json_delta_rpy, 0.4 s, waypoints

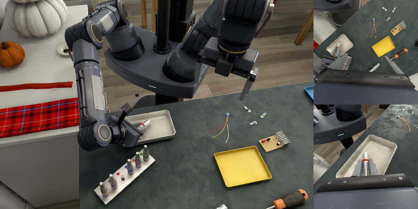R 420 149 879, -74 17 -65, 22 98 0, 19. L 351 358 1126, 0 0 -100, 0 100 0, 110. Camera 803 413 1573, -56 -29 -78, -47 88 1

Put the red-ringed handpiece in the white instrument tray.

{"right": {"position": {"x": 0.2, "y": 0.5, "z": -2.1}, "rotation": {"roll": 0.2, "pitch": -0.4, "yaw": 0.0}, "grip": 0.30}, "left": {"position": {"x": -0.2, "y": 0.0, "z": 0.1}, "rotation": {"roll": 0.1, "pitch": -0.1, "yaw": 0.0}}}
